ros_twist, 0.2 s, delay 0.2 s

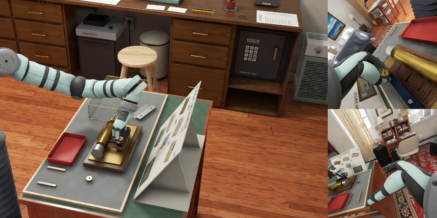R 412 -136 1013, -5 91 -41, 99 1 -11, 81, tips 13 -10 103, 18 89 104, 3 90 105. L 519 396 900, -1 0 -100, -20 98 1, 17, tips 12 -22 105, 18 -52 105, 3 -52 106. Base. Camera 1328 -485 1894, -46 67 -58, 81 59 4

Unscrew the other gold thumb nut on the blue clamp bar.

right_twist: {linear: {x: -0.001, y: -0.002, z: 0.000}, angular: {x: 0.00, y: 0.00, z: 0.00}}
right_gripper: {position: 0.081}
right_thumb: {thumb_x: 0.000, thumb_y: 0.000, thumb_z: 0.000}
right_index: {index_x: 0.000, index_y: 0.000, index_z: 0.000}
right_middle: {middle_x: 0.000, middle_y: 0.000, middle_z: 0.000}
left_twist: {linear: {x: 0.001, y: 0.000, z: -0.002}, angular: {x: 0.01, y: -0.03, z: 2.03}}
left_gripper: {position: 0.001}
left_thumb: {thumb_x: 0.000, thumb_y: 0.000, thumb_z: 0.000}
left_index: {index_x: 0.000, index_y: 0.000, index_z: 0.000}
left_middle: {middle_x: 0.000, middle_y: 0.000, middle_z: 0.000}
cmd_vel: {linear: {x: 0.000, y: 0.000}, angular: {z: 0.00}}
